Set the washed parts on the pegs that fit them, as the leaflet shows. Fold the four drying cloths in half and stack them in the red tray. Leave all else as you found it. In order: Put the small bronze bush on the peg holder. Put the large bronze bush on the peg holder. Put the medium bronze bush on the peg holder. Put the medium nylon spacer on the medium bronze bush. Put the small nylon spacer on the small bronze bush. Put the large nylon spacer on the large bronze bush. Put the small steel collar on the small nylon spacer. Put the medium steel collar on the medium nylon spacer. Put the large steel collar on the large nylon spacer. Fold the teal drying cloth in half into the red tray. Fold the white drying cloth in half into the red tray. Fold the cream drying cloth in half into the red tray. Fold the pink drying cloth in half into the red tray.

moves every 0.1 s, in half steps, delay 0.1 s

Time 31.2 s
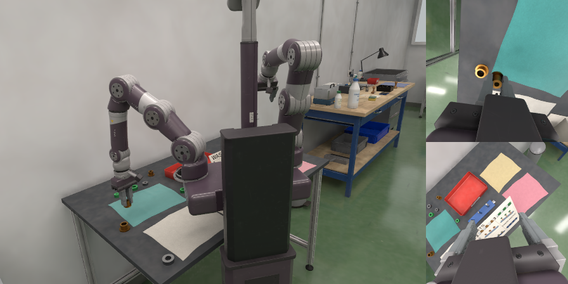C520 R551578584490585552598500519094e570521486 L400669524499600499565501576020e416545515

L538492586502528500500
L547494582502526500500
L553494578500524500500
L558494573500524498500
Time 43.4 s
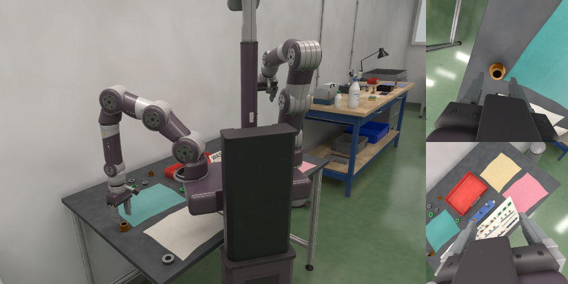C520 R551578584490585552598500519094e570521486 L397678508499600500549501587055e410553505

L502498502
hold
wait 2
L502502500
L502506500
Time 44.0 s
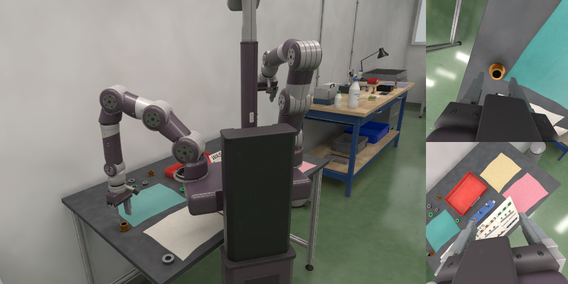C520 R551578584490585552598500519094e570521486 L397678508499600500549501587055e410553506

L502514500
L502520500500498500500
L504528501
L504532501
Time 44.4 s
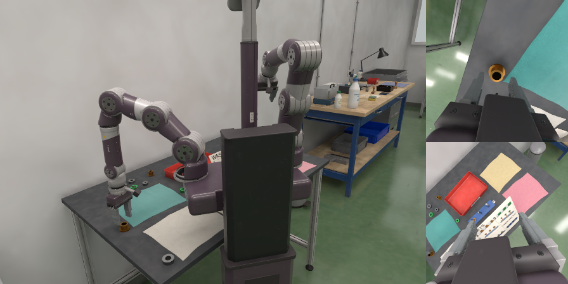C520 R551578584490585552598500519094e570521486 L397681508499600500548501588055e408555506

L502530500
L502524500
L502516500
L502508500
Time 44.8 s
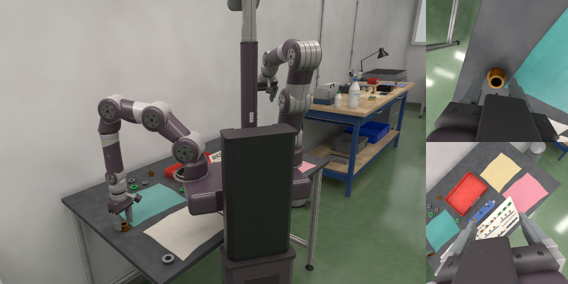C520 R551578584490585552598500519094e570521486 L397688508500600500548500588055e407562506

L502502500
hold
hold
hold
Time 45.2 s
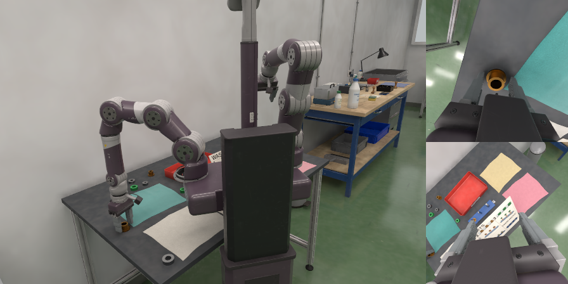C520 R551578584490585552598500519094e570521486 L397689508499600500548501588055e408563506

L502498500500500500495
hold
L502498500500500500495
hold
L502498500500500500495
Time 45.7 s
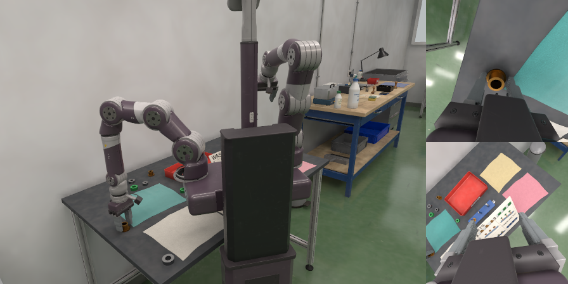C520 R551578584490585552598500519094e570521486 L397689508499600500548501588046e408563506

hold
L502500500500500500495
hold
L502498498500500500495
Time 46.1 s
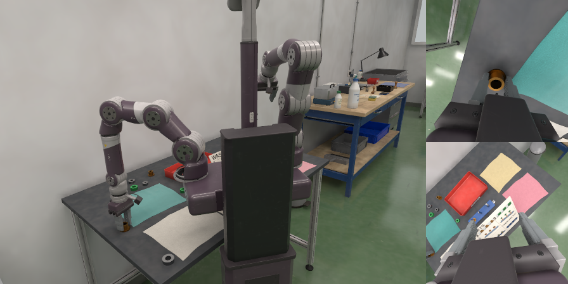C520 R551578584490585552598500519094e570521486 L397689508499600500548501588036e408563506

hold
L502498500500500500495
hold
L502498500500500502495
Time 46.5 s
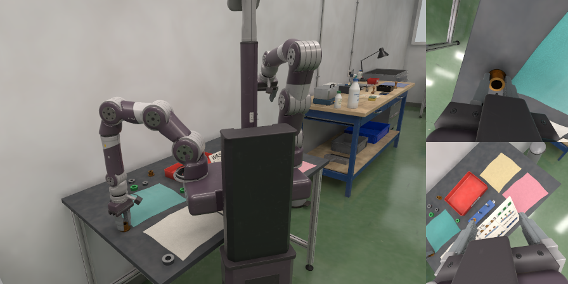C520 R551578584490585552598500519094e570521486 L397689508500600500548501588032e407563506

hold
L502498500500500500504
hold
hold
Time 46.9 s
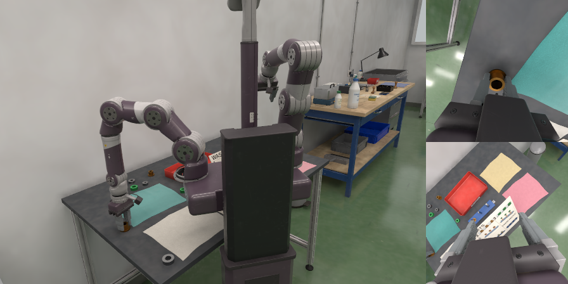C520 R551578584490585552598500519094e570521486 L397689508499600500548501588032e408563506

hold
L500488500
Re502500500 L500476500e492476501
Re500500502 L492456503e488458502
Re500500498 L485442504e496446501
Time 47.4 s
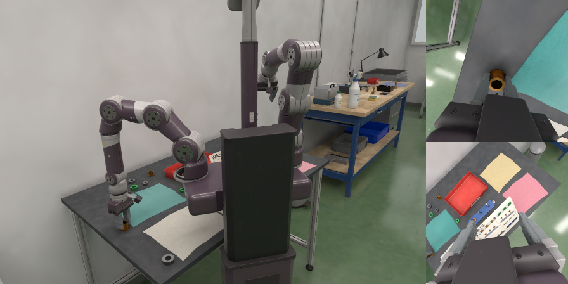C520 R551578584490585552598500519094e570521486 L397687508499600500548501588032e407561506

L470434512
L460432523500502500500
L471440548500512500500
L490454571500520500500
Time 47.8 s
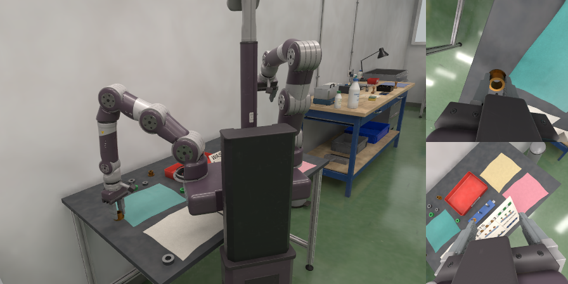C520 R551578584490585552598500519094e570521486 L391674510499600500548501587032e410550507

L508470586500526500500
L517478589500526500500
L528482589502526500500
L534482588502526500500
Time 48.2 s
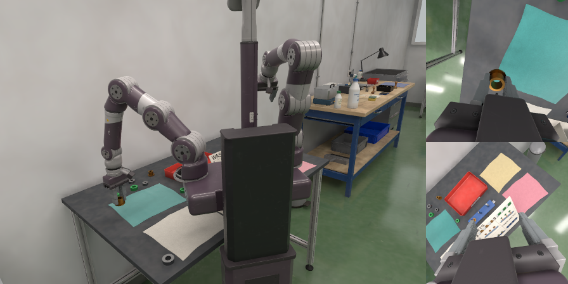C520 R551578584490585552598500519094e570521486 L391667526499600499562501578032e416546517

L543484583502524500500
L549486580502520500500
L556488577502520500500
L558488577502520500500
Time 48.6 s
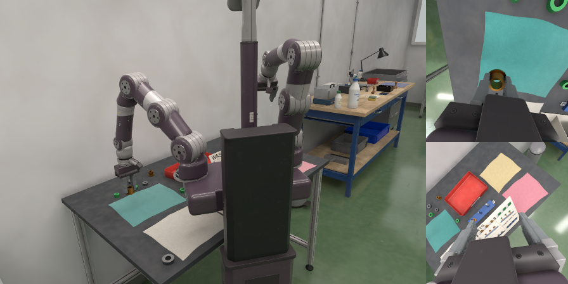C520 R551578584490585552598500519094e570521486 L399664544498600499574502567032e423544528

L558488575500520498500
L558488573500518498500
L563490570502518498500
L570490565502520500500
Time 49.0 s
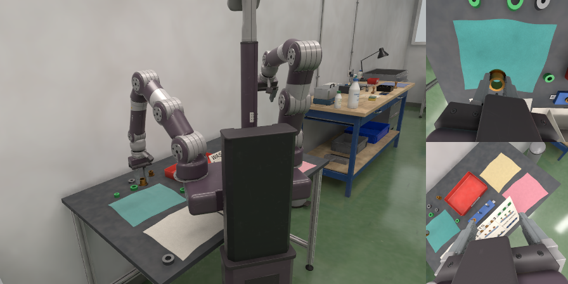C520 R552578584490585552598500519094e570521486 L410662560499600499583502556032e432543537

L575490557502520500500
L579492554502520500500
L582494550500518498500
L584492548500518498500
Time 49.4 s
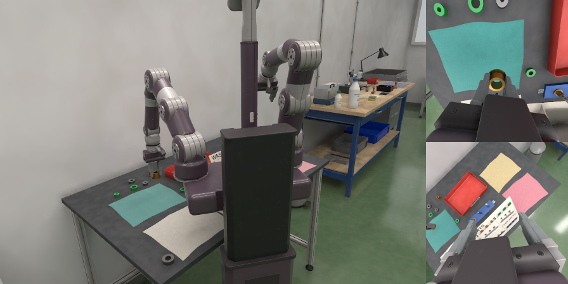C520 R552578584490585552598500519094e570521486 L425661572498600500590502544032e443542544

L584492546500520498500
L585494544502520498500
L585494539502520498500
L588494533500522498500
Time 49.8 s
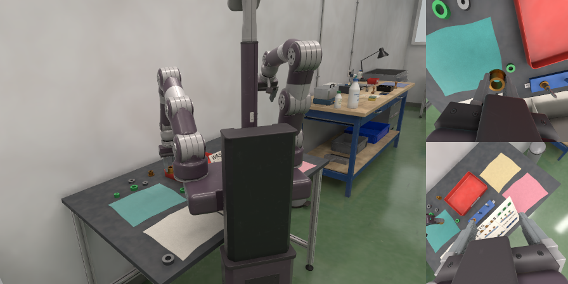C520 R552578584490585552598500519094e570521486 L442660582498600500595502531032e454543549

L591494525500522500500
L594496522500524500500
L594496518502524498500
L592498517500524498500
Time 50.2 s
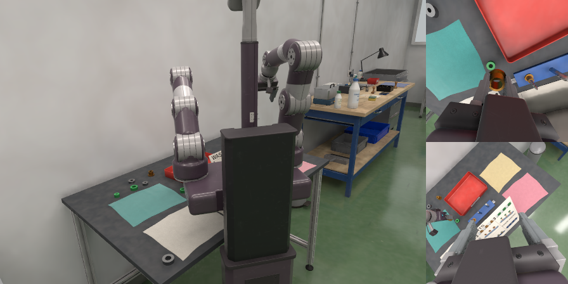C520 R552578584490585552598500519094e570521486 L460659588498600500599502516032e466543552

L592498517500526498500
L592498519500528498500
L592498521500528498500
L592500523500530498500
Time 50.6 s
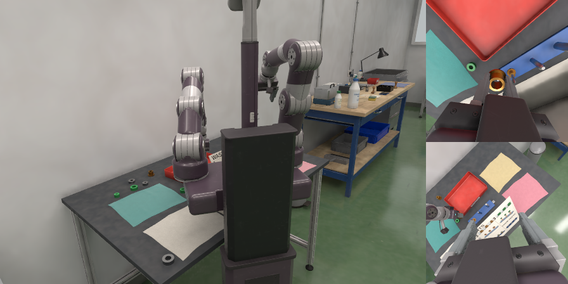C520 R552578584490585552598500519094e570521486 L480658592498600500600502497032e477544553

L589502527500532498500
L588502535502532498500
L583504542502528498500
L580506548500526498500
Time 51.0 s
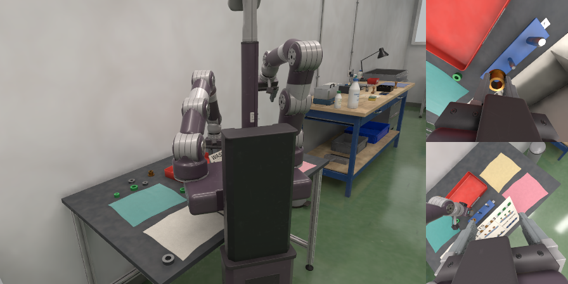C520 R552578584490585552598500519094e570521486 L498659599498600501597502476032e488548555

L577506554500526498500
L573508555502526500500
L564510550502522500500
L553514540502518498500
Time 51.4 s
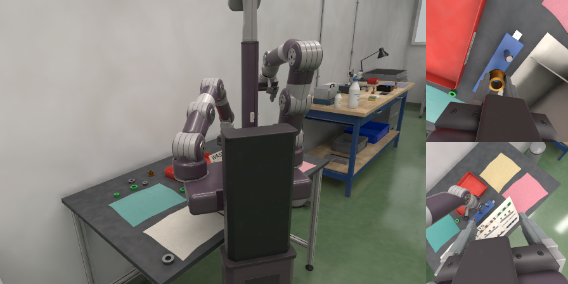C520 R552578584490585552598500519094e570521486 L514660609498600500591502458032e497558560

L531516525
L511518508502504498500
L500512500
hold
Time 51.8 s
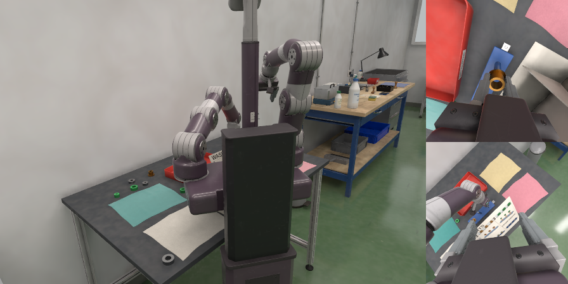C520 R552578584490585552598500519094e570521486 L522664615499600501587501451032e500566562

hold
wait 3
L497498495
hold
hold
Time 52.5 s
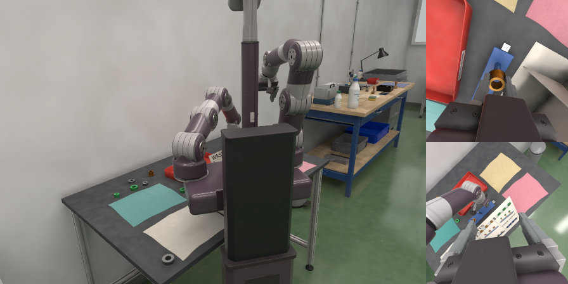C520 R552578584490585552598500519094e570521486 L522664615499600501587501451032e501567563

hold
L501500496
L501502496498500498500
L501506496
L498506498
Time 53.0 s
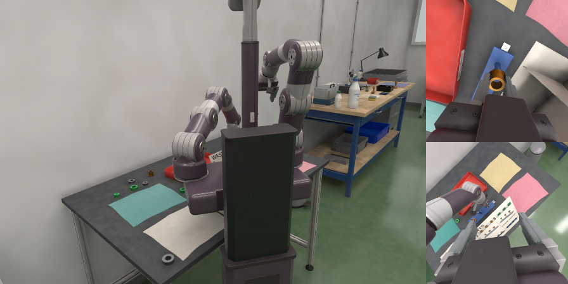C520 R552578584490585552598500519094e570521486 L522665615500600501587501451032e500567563

L498506498
L498504498
L501504496
L501506496
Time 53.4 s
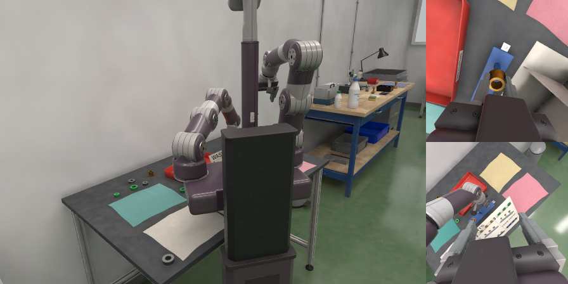C520 R552578584490585552598500519094e570521486 L522667615500600500587500451032e500568563

L498508498
L498508498
L498510498
L498512498
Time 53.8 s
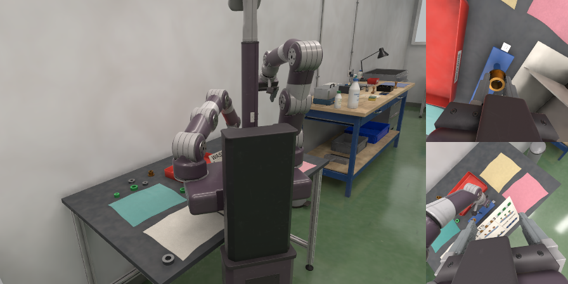C520 R552578584490585552598500519094e570521486 L522669615500600500587500451032e501570564

L498520498
L500526498
L499528496
L499526496
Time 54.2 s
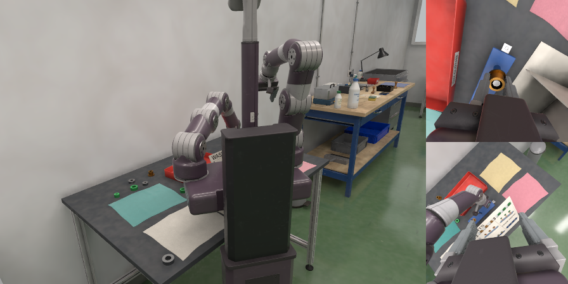C520 R552578584490585552598500519094e570521486 L522673615500600500587500451032e501573565

L498526498
L500524498
L501522496
L499520496
